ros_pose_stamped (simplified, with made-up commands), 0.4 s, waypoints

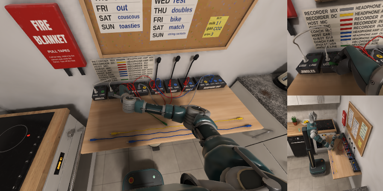R 606 125 986, 38 62 -69, 92 -31 23, 0, tips 14 35 124, 16 57 125, 6 44 68, -10 41 60, -21 40 55. Base. Head -7 52. Camera 129 -11 1538, 61 -7 -79, -12 -99 0
pose: {position: {x: 0.6059, y: 0.1252, z: 0.9861}, orientation: {x: -0.719, y: -0.571, z: -0.372, w: 0.136}}
gripper: {position: 0.0002}
thumb: {thumb_x: 0.0141, thumb_y: 0.0349, thumb_z: 0.1243}
index: {index_x: 0.0161, index_y: 0.0567, index_z: 0.1253}
middle: {middle_x: 0.0061, middle_y: 0.0435, middle_z: 0.0682}
ring: {ring_x: -0.0096, ring_y: 0.0411, ring_z: 0.0601}
little: {little_x: -0.0211, little_y: 0.0403, little_z: 0.0546}
base: {forward: 0.0000, left: 0.0000, turn_left: 0.000}
head: {pan: -0.121, tilt: 0.900}

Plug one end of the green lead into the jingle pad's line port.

pose: {position: {x: 0.5906, y: 0.1320, z: 1.0143}, orientation: {x: -0.691, y: -0.623, z: -0.356, w: 0.091}}
gripper: {position: 0.0004}
thumb: {thumb_x: 0.0146, thumb_y: 0.0403, thumb_z: 0.1228}
index: {index_x: 0.0170, index_y: 0.0513, index_z: 0.1238}
middle: {middle_x: 0.0061, middle_y: 0.0440, middle_z: 0.0658}
ring: {ring_x: -0.0106, ring_y: 0.0420, ring_z: 0.0579}
little: {little_x: -0.0212, little_y: 0.0412, little_z: 0.0531}
